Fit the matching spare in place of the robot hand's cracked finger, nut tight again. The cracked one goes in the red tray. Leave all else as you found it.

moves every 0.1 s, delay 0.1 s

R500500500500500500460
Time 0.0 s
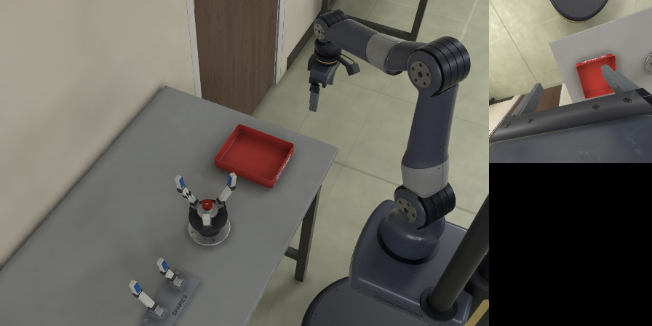C550 R554765533500600501454501411110e598681465

R497500496500500500460
R491500490500500500460
R483501482500500500461
R474501474
R468501468
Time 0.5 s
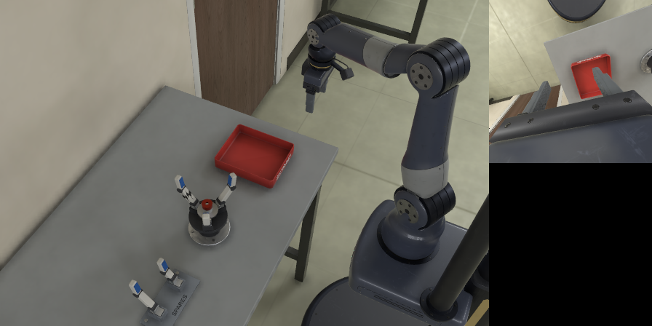C550 R548765527500600501454501411076e597681464

R466502465
R466503464
R465503463
R465502464
R465502465
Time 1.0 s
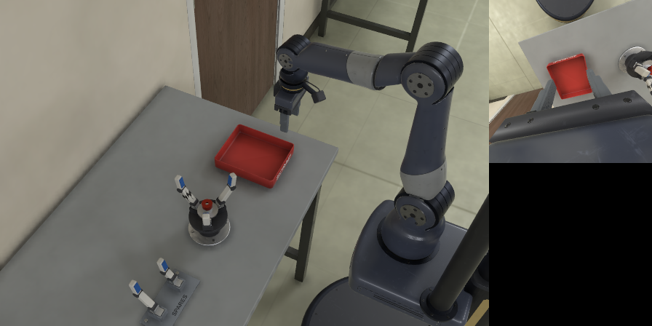C550 R529767508500600501454501411060e593681460

R465502465
R465502465499501500500
R465502464
R465503464
R464502464
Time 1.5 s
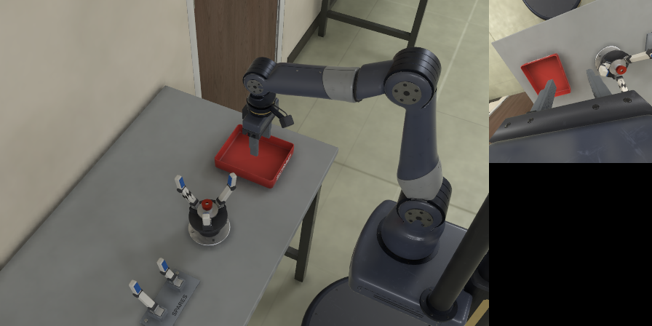C550 R509768488500600500453501412060e584683458

R465502465
R466502466
R469502468
R475502474
R484501483
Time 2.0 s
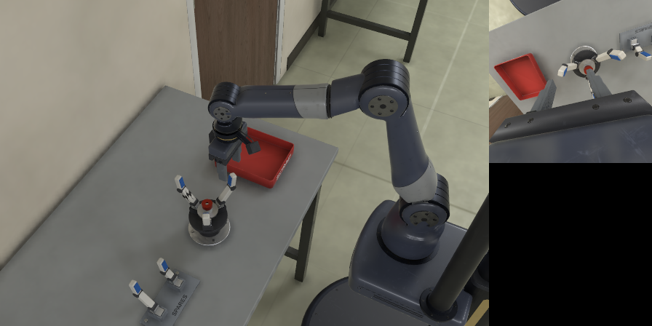C550 R490769470500600500453500412060e570687455

R491500491
hold
hold
hold
hold
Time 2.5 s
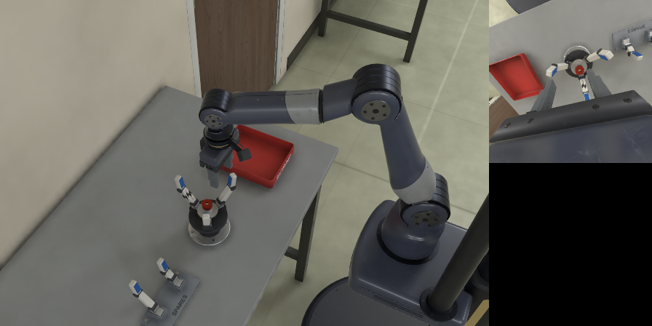C550 R486770466500600500453500412060e566689454

hold
R502499501
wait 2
R501500500500501500485
R498504500500506500500
R495510501500512500500
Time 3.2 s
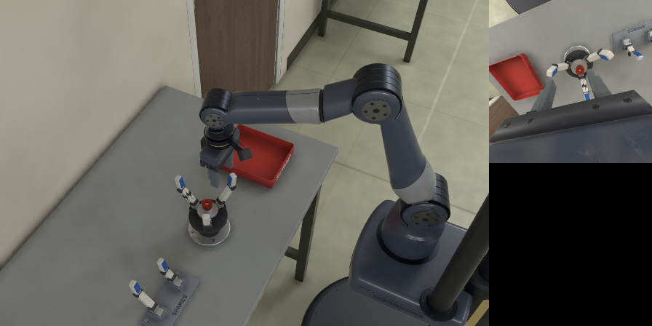C550 R486770466500600500453500412060e567689454

R492515501500520500500
R491518501500527500500
R491518500500532500500
R491517501501534501500
R492517501501535501500
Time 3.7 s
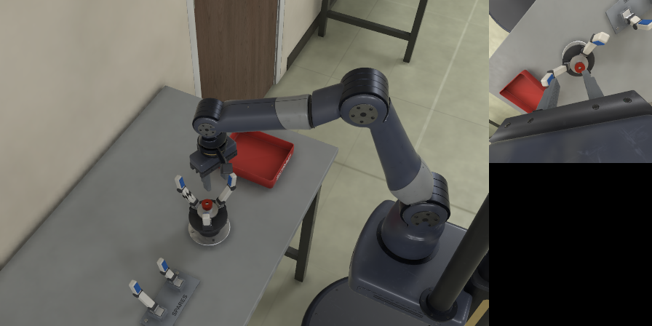C550 R481778466500600500421500439045e560693454

R493516501500534501500
R494517501500535500500
R494518501500535500500
R495520500500534501500
R496521500500533501500
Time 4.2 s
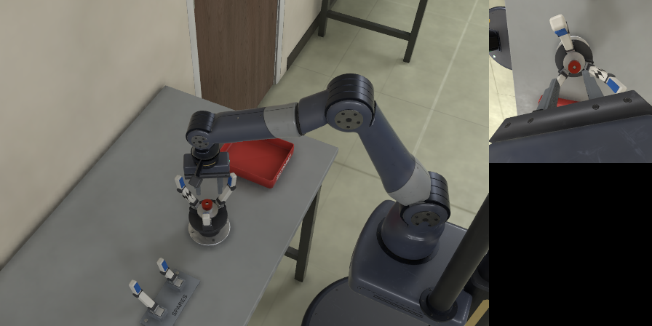C550 R477788467500600500400500501045e554697455

R498523500500528500500
R499523501501521500500
R500521501501511501500
R502516500500503501500
R502508500
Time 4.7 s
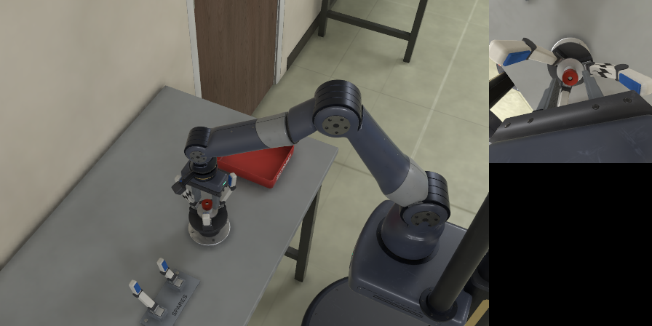C550 R475801467499600501411499545045e549702456

hold
hold
R501499500
R500500500500500500460
R500500500500500500460
R501499500500500500460
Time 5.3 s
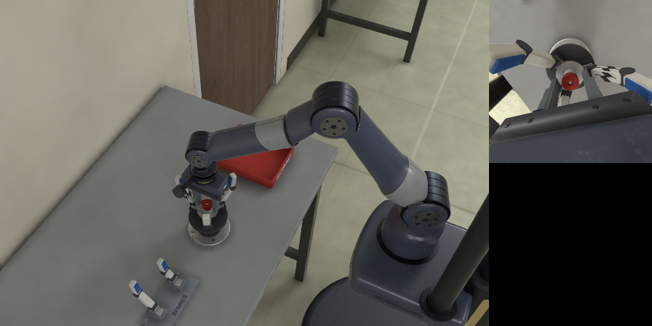C550 R475803467499600501411499545039e548702456

R501499500499500500466
hold
R501499500500500500500
hold
hold
R501499500500478500500
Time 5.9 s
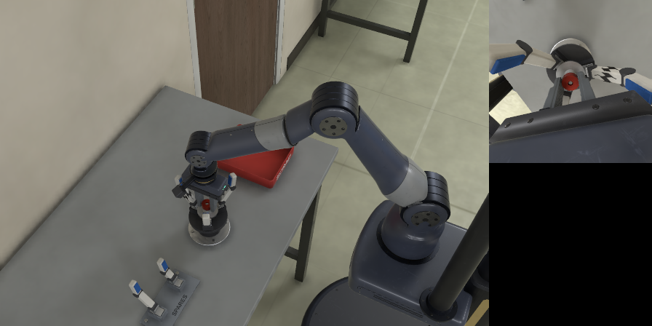C550 R475803467499600500411499545029e548703456

R501499500500456500500
R501499500500448500500
R501499500500449500500
R501498500500449500500
R501498500500448500500
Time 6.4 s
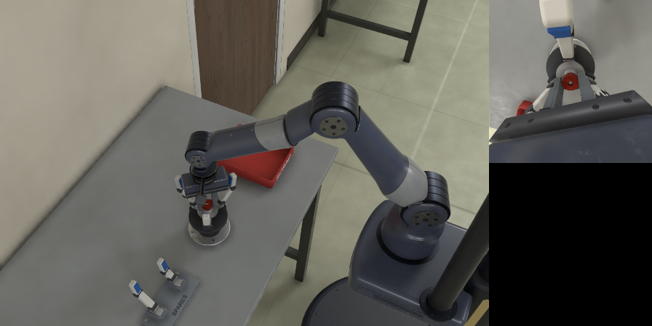C550 R475803467499600500406500465029e548703456

R501498500500448500500
R501498500500448500500
R501498500500448500500
R501498500500448500500
R501498500500449500500
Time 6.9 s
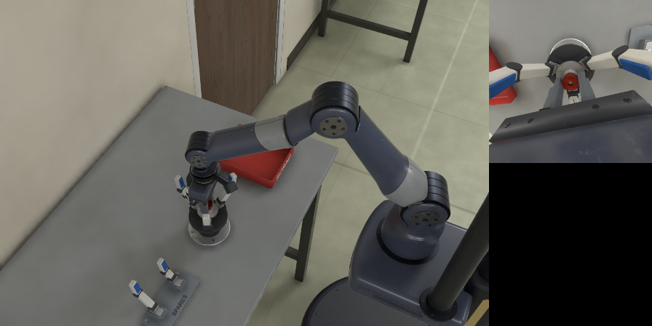C550 R475803467499600500478500402029e548703456

R501498500500449500500
R501498500500448500500
R501497500500447500500
R501497500500448500500
R501497500500448500500
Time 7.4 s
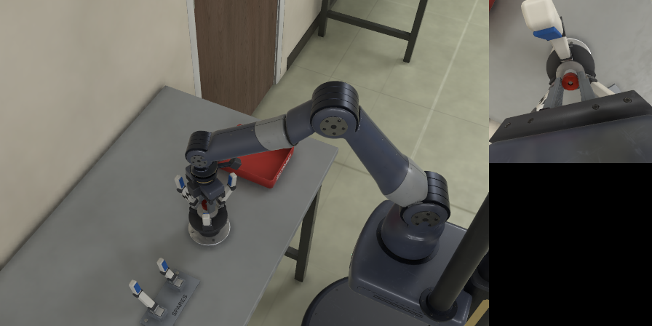C550 R475803467499600500569501428029e548702456

R501497500500449500500
R501497500500448500500
R501497500500448500500
R501497500500448500500
R501497500500449500500
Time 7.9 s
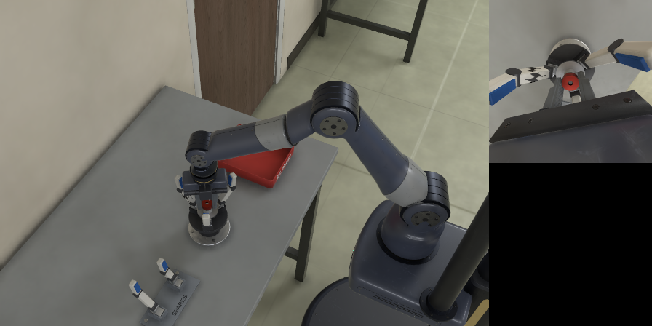C550 R475803467499600500596501528029e548702456

R501497500500448500500
R501496500500448500500
R501496500500452500500
R501496500500470500500
R501496500500489500500
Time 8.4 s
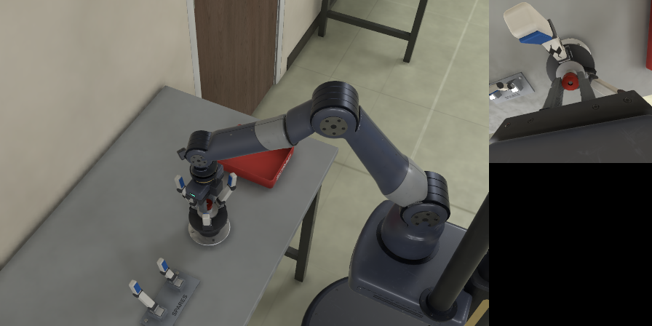C550 R475803467499600500545500589029e548702456

hold
hold
R501499500
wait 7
R501499500500500500510
R501499500500500500507
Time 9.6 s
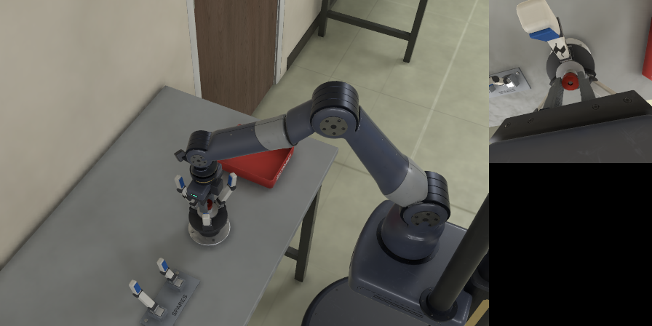C550 R475803467499600500541500591029e548703456

hold
hold
hold
R502499501500514500500
R501498501500536500500
R501497500500549500500
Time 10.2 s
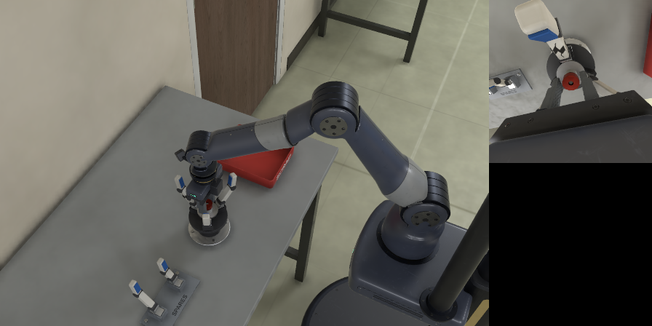C550 R475803467499600500549500587036e548702456

R501498500500553500500
R501499500500553500500
R501500501500552500500
R502500501500552500500
R502499500500552500500
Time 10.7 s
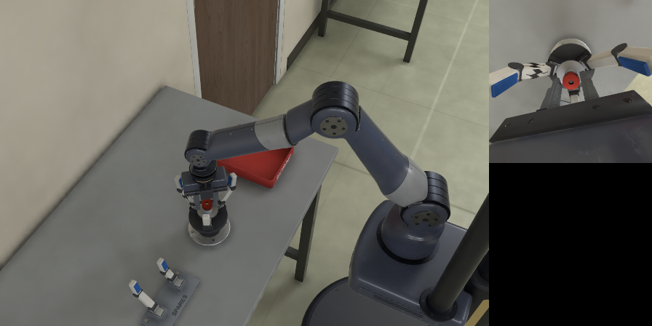C550 R475802467499600500600501508036e548702456

R501499500500553500500
R501499500500552500500
R501500501500552500500
R501499500500553500500
R501499500500553500500
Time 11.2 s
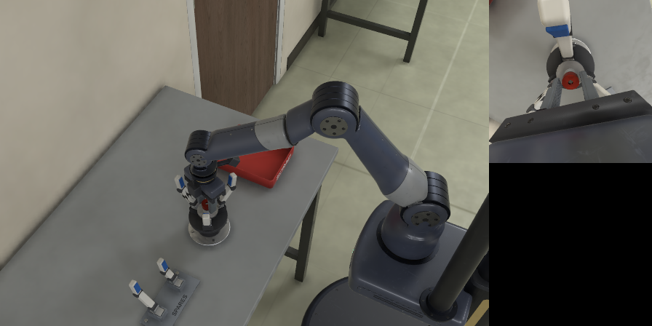C550 R475802467499600500561501421036e548702456

R502499500500553500500
R502500501500553500500
R501500501500552500500
R501499500500553500500
R501499500500552500500
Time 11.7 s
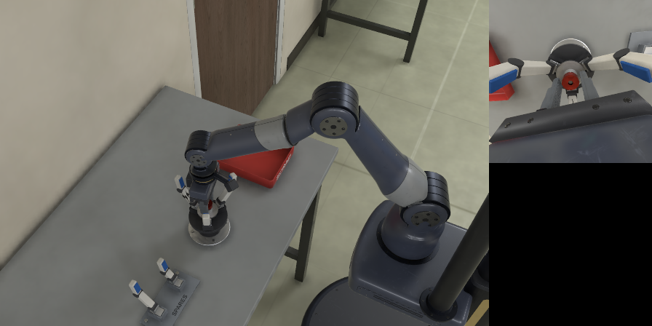C550 R475803467500600500464500407036e548703456

R501499500500552500500
R501500500500552500500
R502500500500553500500
R502499501500553501500
R501499501500554501500
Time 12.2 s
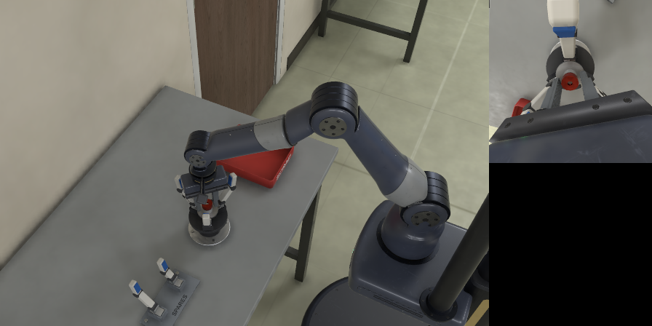C550 R475803466500600500402500479036e548703456

R501499500500553500500
R501499500500553500500
R501499500500552500500
R501500501500539500500
R501500501500518500500
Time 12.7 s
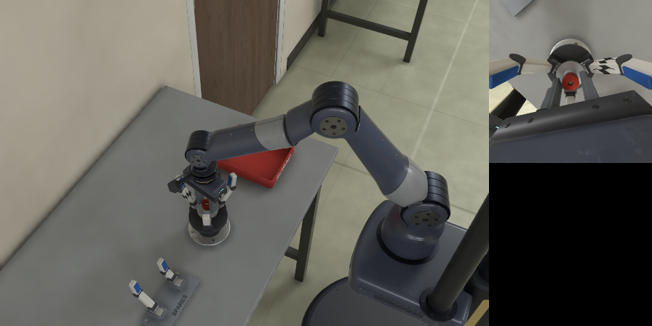C550 R475803467499600500436500577036e548703456

hold
R501499500500500500464
hold
hold
hold
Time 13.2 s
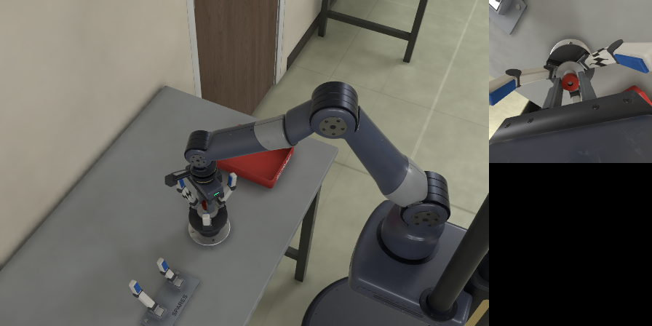C550 R475803467500600500442500582029e548703456

hold
hold
R501499501500477500500
R502499501500455500500
R502498501500448500500
R502498501500447500500
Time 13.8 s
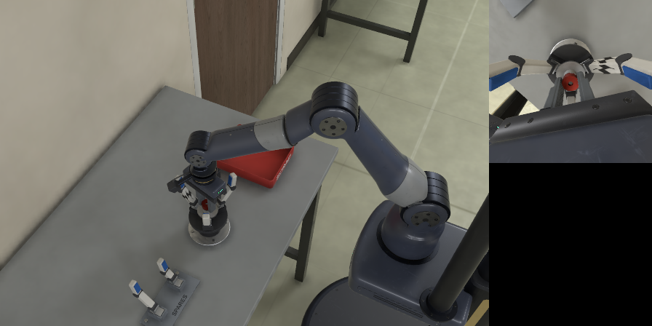C550 R475803466500600500419500558027e548703456

R502498501500446500500
R501498501500446500500
R501498501500447500500
R501498501500448500500
R501498501500447500500
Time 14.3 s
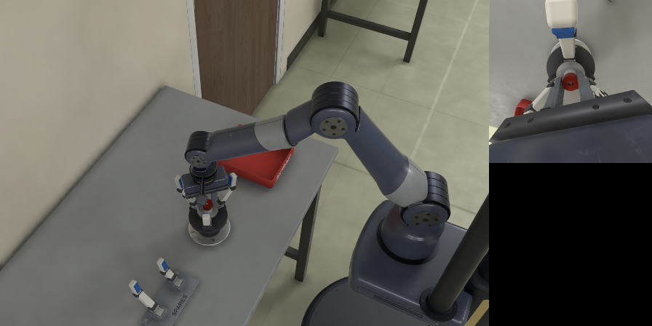C550 R475803466500600501411500454027e548703456

R501498501500447500500
R501498501500447500500
R501497501500448500500
R501497501500447500500
R501497500500447500500
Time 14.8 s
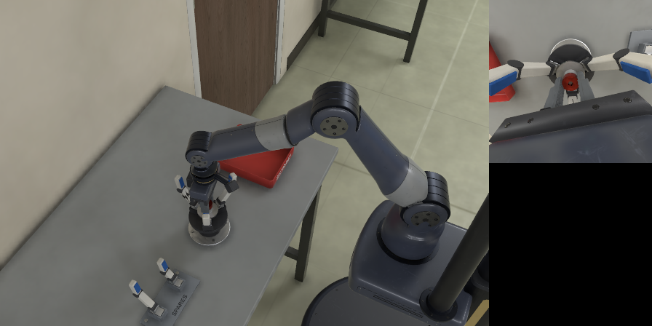C550 R475803467499600501483501402027e548702456

R501497500500447500500
R501497500500447500500
R501497500500447500500
R501497500500447500500
R501497500500448500500
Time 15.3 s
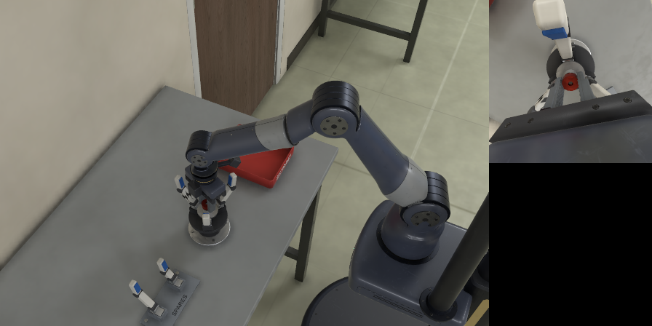C550 R475803467499600500574501433027e548702456

R501497500500447500500
R501497500500446500500
R501496500500447500500
R501496500500448500500
R502496500500447500500
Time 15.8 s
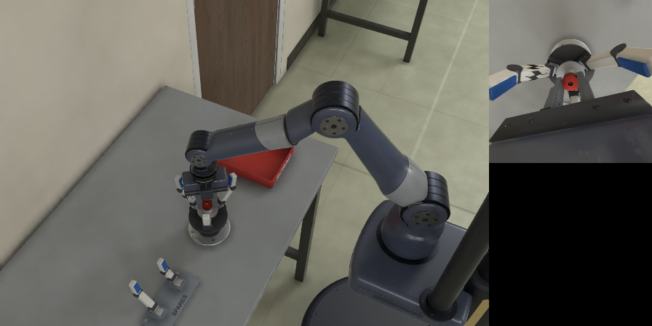C550 R475803467499600500593501536027e548702456

R502496500500448500500
R502496500500451500500
R502496500500470500500
R502496500500490500500
R502496500500498500500
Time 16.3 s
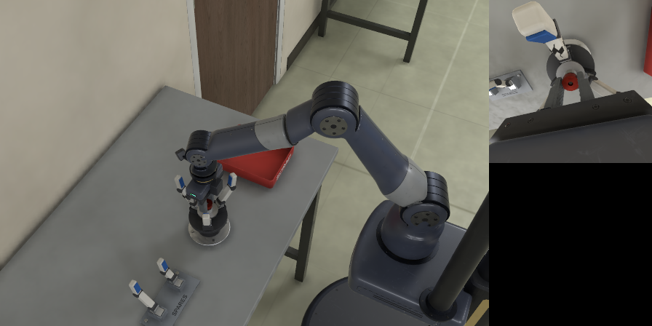C550 R475803467499600500543500590027e548702456

hold
R501499500
hold
hold
hold
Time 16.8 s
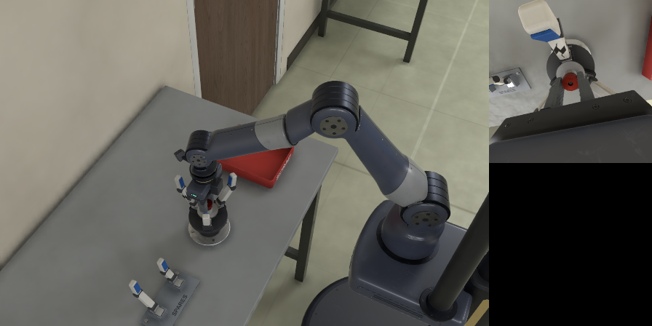C550 R475803467499600500541500591027e548702456

R502499500500500500510
R502499500500500500509
hold
hold
R501499501500502500500
R501498501500518500500
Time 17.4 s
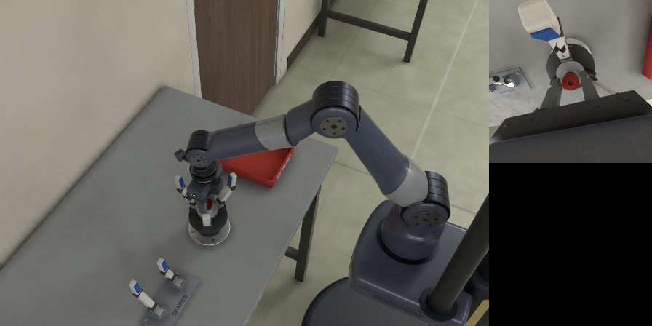C550 R475803467499600500541500591036e548702456

R502497500500539500500
R502497500500550500500
R501499500500553500500
R501499501500553500500
R501499500500553500500
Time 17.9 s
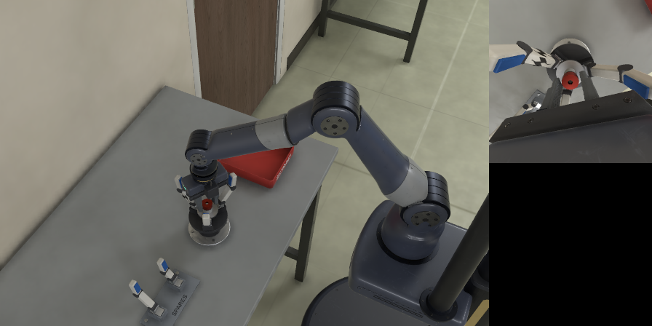C550 R475802467499600500590501543036e548702456

R501499500500552500500
R501500500500552500500
R502500501500552500500
R502499501500553500500
R501499500500554500500
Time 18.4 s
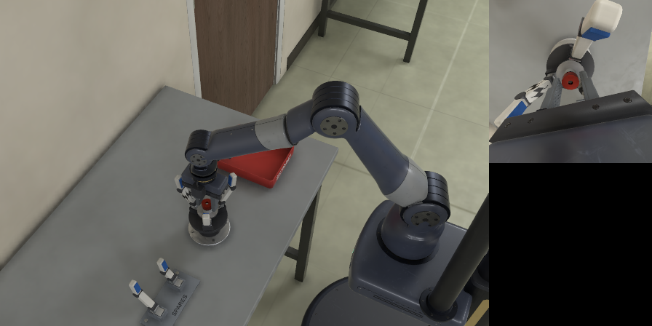C550 R475802467499600500585501448036e548702456

R501499500500553500500
R501499500500552500500
R501499501500552500500
R501500500500552500500
R502500500500552500500
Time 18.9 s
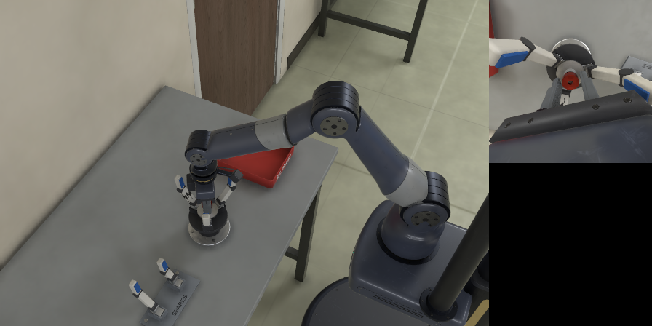C550 R475802467500600500500500400036e548702456

R502499500500552500500
R501499501500553500500
R501499501500553500500
R501500500500553500500
R501500500500552500500
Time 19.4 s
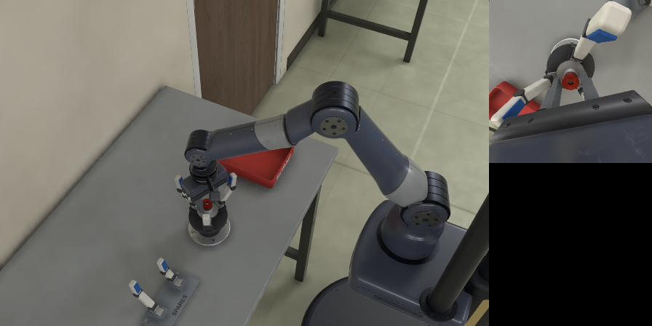C550 R475802467500600500415500447036e548702456

R501499500500553500500
R502499501500553500500
R502499500501553500500
R501500500501553500500
R501499500500551501500
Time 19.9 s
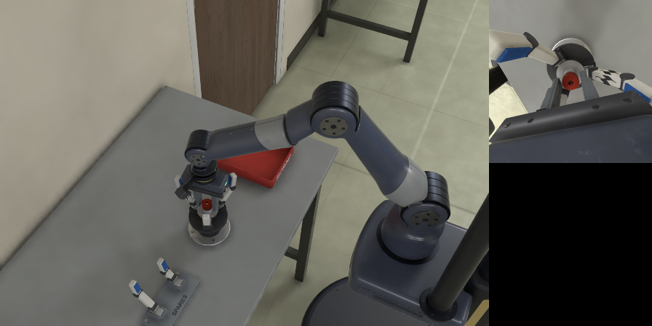C550 R475802467500600500410500543036e548703456

R501499501500534501500
R501499501500514500500
hold
R501499500500500500464
hold
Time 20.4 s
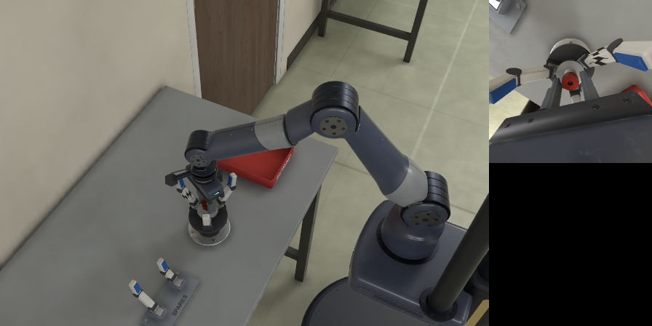C550 R475803467500600500443500582036e548703456

hold
hold
hold
hold
R501499500500477500500
R501499500500455500500
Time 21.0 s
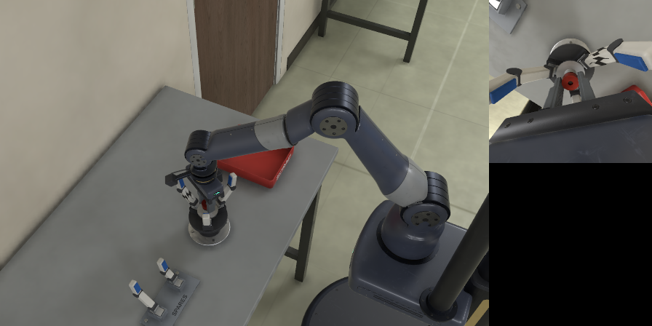C550 R475803467500600500442500582029e548703456

R501499500500447500500
R502499500500448500500
R502499500500447500500
R502498501499447500500
R502498501499448500500
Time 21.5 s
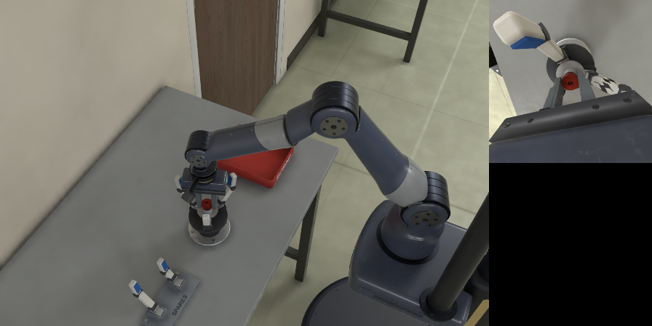C550 R475802467500600501400500501029e548702456

R502498501500447500500
R502498500500447500500
R502498500500447500500
R502498500500448500500
R502498500500448500500
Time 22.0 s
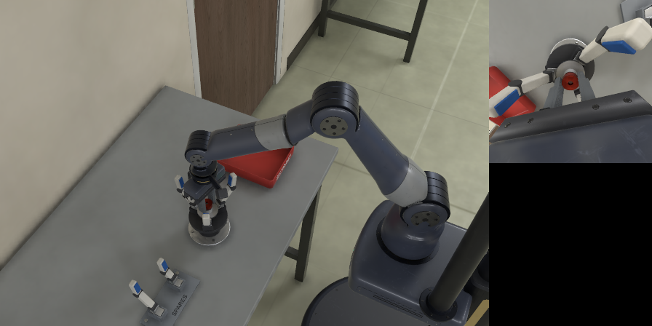C550 R475802467499600501446500416029e548702456

R502498501500447500500
R502498501500447500500
R502498501500448500500
R502497501500448500500
R502497501500447500500
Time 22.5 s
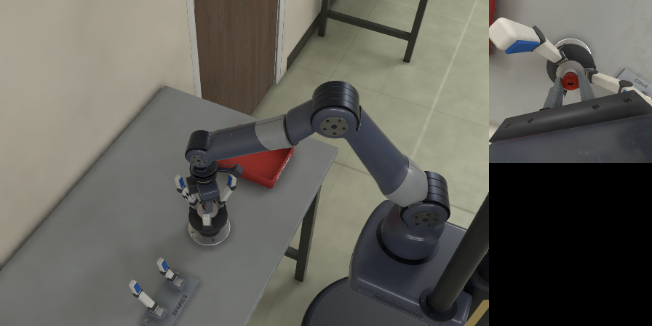C550 R475802467499600501541501409029e548702456

R502497501500448500500
R502497501500448500500
R502497501500447500500
R502497501500447500500
R502497501500447500500
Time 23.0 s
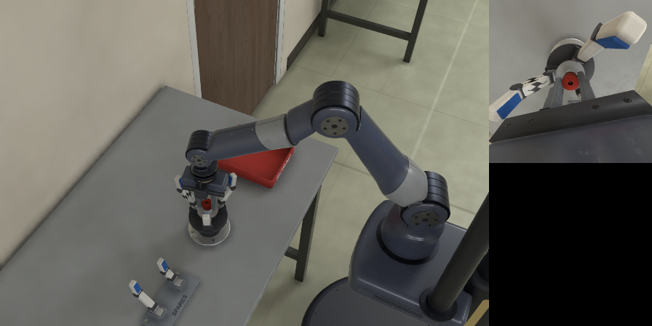C550 R475802467499600500600501496029e548702456

R502497501500448500500
R502497501500448500500
R502496501500447500500
R502496501500450500500
R502496501500469500500
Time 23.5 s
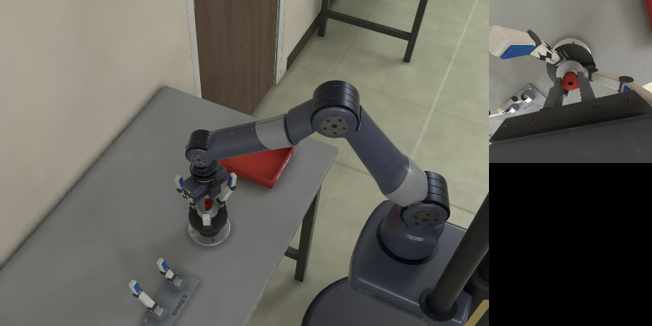C550 R475802467499600500565501576029e548702456

hold
hold
hold
R501499500500500500500
hold
hold
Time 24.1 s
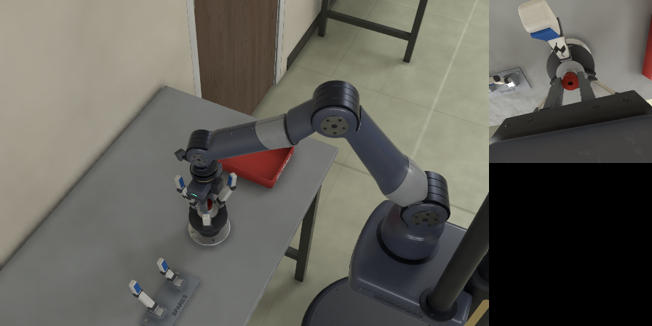C550 R475802467499600500541501591029e548702456

hold
R502499501500500500510
R502499501500500500508
hold
R501499500
R501499500500509500500
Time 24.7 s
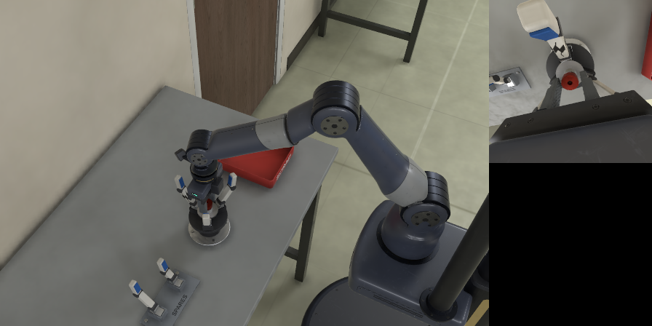C550 R475802467499600500541501591037e548702456

R501498500500529500500
R501497501500546500500
R501497501500552500500
R501499500500552500500
R501499500500553500500
